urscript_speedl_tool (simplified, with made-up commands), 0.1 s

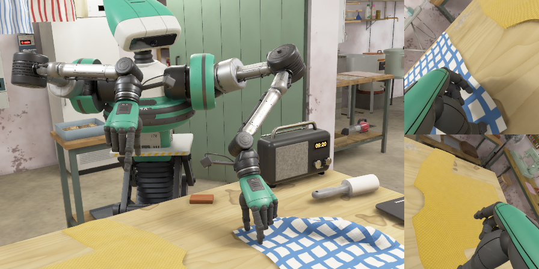R -179 303 952, 0 100 0, -7 0 -100, 72, tips 15 -12 123, 15 106 124, 6 44 74, -10 40 66, -21 39 60. L 105 501 937, -1 100 1, -33 -1 95, 36, tips 15 -12 125, 15 -82 125, 6 -43 75, -10 -40 66, -21 -39 60. Camera 1396, -1 25 97, 100 4 0

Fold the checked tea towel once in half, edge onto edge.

right: speedl(in_tool([0.000, 0.000, 0.000, 0.00, 0.00, 0.00]), a=5)
right: rq_move(64)
right: set_thumb([0.000, 0.000, 0.000])
right: set_index([0.000, 0.000, 0.000])
right: set_middle([0.000, 0.000, 0.000])
right: set_ring([0.000, 0.000, 0.000])
right: set_little([0.000, 0.000, 0.000])
left: speedl(in_tool([0.007, 0.018, 0.000, 0.00, 0.00, 0.00]), a=5)
left: rq_move(157)
left: set_thumb([0.000, 0.000, 0.000])
left: set_index([0.000, 0.000, 0.000])
left: set_middle([0.000, 0.000, 0.000])
left: set_ring([0.000, 0.000, 0.000])
left: set_little([0.000, 0.000, 0.000])
